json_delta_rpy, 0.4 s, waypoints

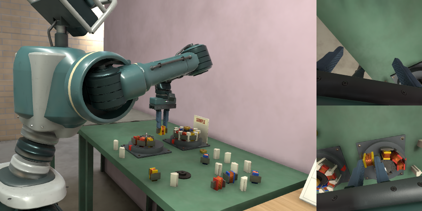R 470 9 946, 1 -1 -100, -99 12 -1, 23. L 417 369 951, 0 0 -100, 55 -83 0, 110. Base. Camera -286 -784 1206, 67 73 -16, 74 -67 5

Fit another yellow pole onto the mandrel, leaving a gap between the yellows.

{"right": {"position": {"x": 12.9, "y": 42.0, "z": -13.2}, "rotation": {"roll": 0.7, "pitch": -0.6, "yaw": -22.7}, "grip": 0.00}, "left": {"position": {"x": -0.1, "y": 0.0, "z": -0.1}}, "base": {"forward": -0.2, "left": -0.2, "turn_left": 0.0}}
